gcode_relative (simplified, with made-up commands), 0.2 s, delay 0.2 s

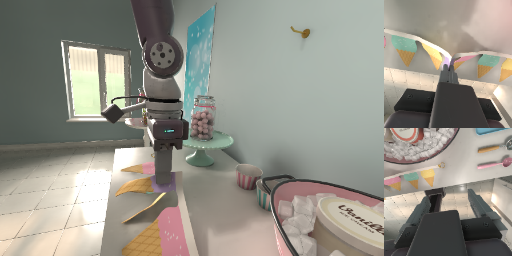R 388 -333 328, 0 0 -100, 0 -100 0, 94. L 398 94 130, 2 0 -100, 0 -100 0, 3. Camera 331 -220 314, 35 90 -25, 94 -35 7

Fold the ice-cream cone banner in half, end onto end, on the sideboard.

T1 G91 G1 X0.1 Y0.0 Z0.0
T2 G91 G1 X-1.7 Y-11.2 Z45.5 A-0.1 B0.2 C0.0 S3.4
